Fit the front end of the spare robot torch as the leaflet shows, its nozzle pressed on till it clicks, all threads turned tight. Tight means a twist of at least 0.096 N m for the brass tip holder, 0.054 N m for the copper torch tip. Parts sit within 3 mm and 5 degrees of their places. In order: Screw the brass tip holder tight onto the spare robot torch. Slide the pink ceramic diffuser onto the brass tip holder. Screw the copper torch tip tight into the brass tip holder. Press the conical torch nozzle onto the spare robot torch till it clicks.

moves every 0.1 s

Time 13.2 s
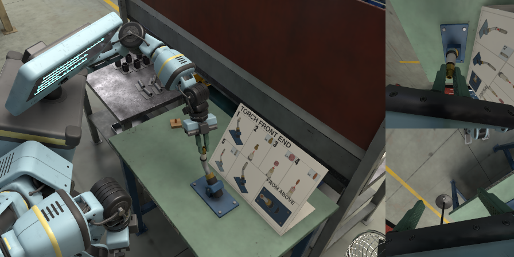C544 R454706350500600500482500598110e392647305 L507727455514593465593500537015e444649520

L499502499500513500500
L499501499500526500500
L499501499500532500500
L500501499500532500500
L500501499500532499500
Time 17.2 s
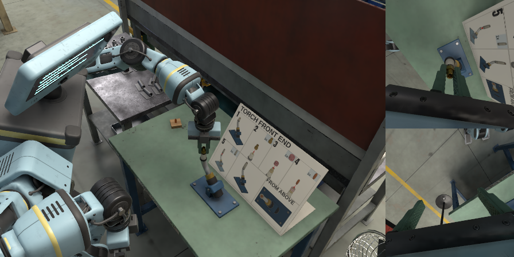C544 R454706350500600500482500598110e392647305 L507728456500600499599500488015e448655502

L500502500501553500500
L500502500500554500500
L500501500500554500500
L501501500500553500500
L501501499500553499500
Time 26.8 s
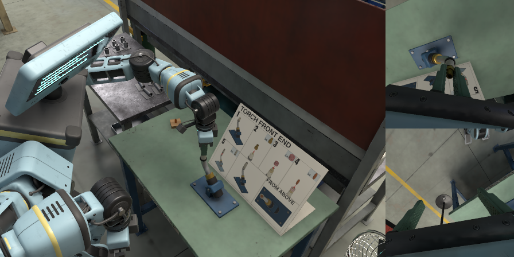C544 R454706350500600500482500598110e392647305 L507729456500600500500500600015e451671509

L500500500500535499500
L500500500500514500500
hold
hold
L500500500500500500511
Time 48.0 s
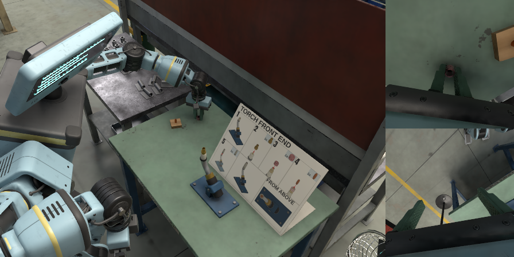C544 R454707350500600500482500598110e392647305 L502772552500600500407500536019e430692560

L501476491500497500500
L500467480500494500500
L501464470500491500500e504476498
L501466463500489501500
L501468458500488501500
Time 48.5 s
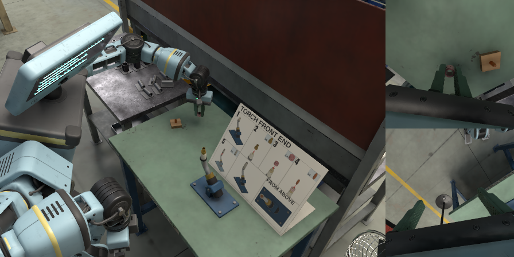C544 R454706350500600500482500598110e392647305 L503755537500600500402500521019e431682560

L501470457500488501500
L501471457500488500500
L501471455499487500500
L501472455499487500500
L501473456500488500500
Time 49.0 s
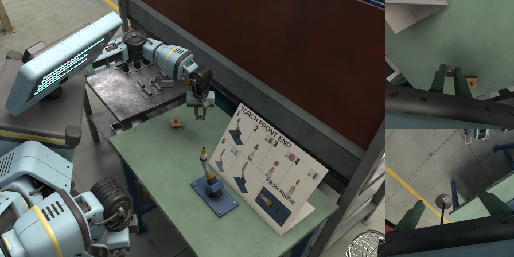C544 R454706350500600500482500598110e392647305 L504741515500600500400500500019e437674552

L502474455500488500500
L502475455500487501500
L502474455500487501500e512483470
L501475454500488500500
L501475454500488500500
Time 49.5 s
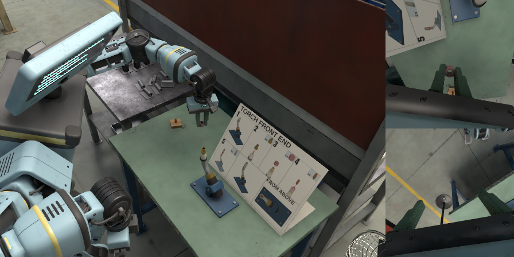C544 R454706350500600500482500598110e392647305 L505725488500600500403500474019e444666536

L502476454500487500500
L502477453499487500500
L502479453500488500500
L502483456500488499500
L501489460500488499500
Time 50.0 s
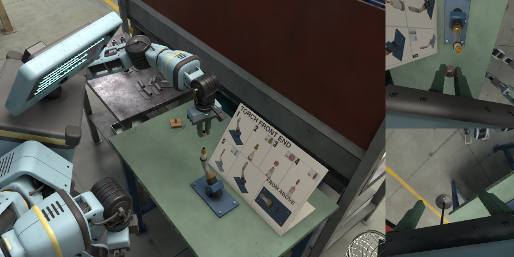C544 R454706350500600500482500598110e392647305 L506714463500600500412500452019e448661516

L501500470500490500500
L501509480500493500500
L501512491
L500510498
L500506500499500500500
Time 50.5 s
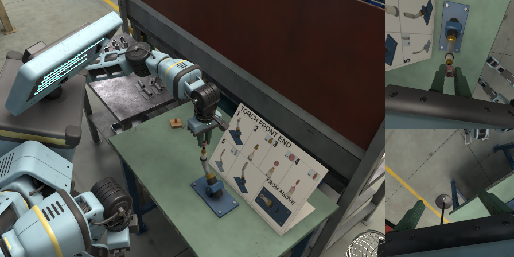C544 R454706350500600500482500598110e392647305 L507718455500600500417500444019e450663507

hold
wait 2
L500501501
L499504501
L499506501
L500506501
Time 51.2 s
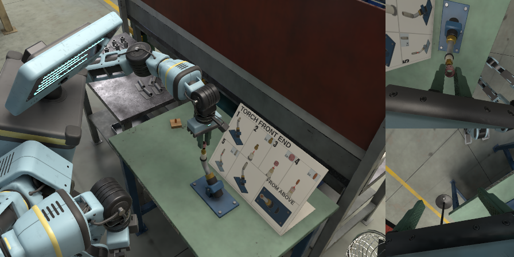C544 R454706350500600500482500598110e392647305 L507719456500600500417500444019e450664508

L500505501
L500505501
L500506500
L500506500
L500506500
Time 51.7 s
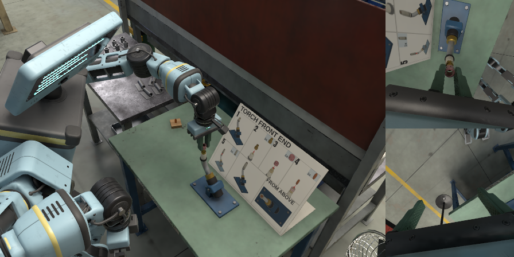C544 R454706350500600500482500598110e392647305 L507723456500600500417500444019e450665508

L500505500
L500506500
L500506500
L500506500
L499505500
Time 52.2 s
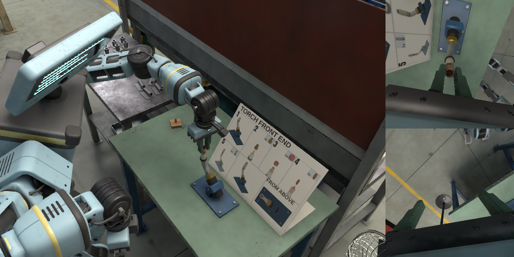C544 R454706350500600500482500598110e392647305 L507726456500600500417500444019e450667509

L499503500
hold
hold
L500502500500500501513
hold
hold
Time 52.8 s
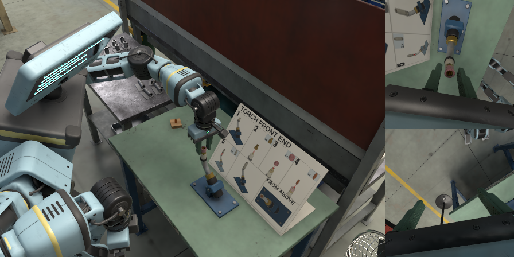C544 R454707350500600500482500598110e392647305 L507727456500600500417499444032e450667508

hold
L500497500
L500492500
L500488500
L500485500
L497484508501498500500
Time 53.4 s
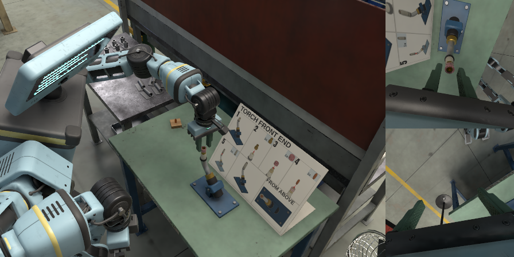C544 R454706350500600500482500598110e392647305 L507722456500600499417499444032e450665508

L491485524501494500500e493483527
L486492539500488500500
L484502546499483500500
L483511547500480500500
L483515546500478501500
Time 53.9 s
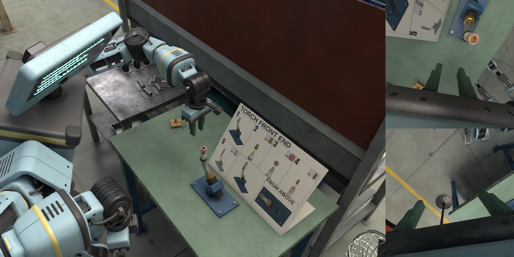C544 R454706351500600500482500598110e392647305 L499720476501600500433500425032e445659530

L484516545500478501500
L484517545500479500500
L484517545500479500500
L484518545500478501500
L484519545500478501500e478505533
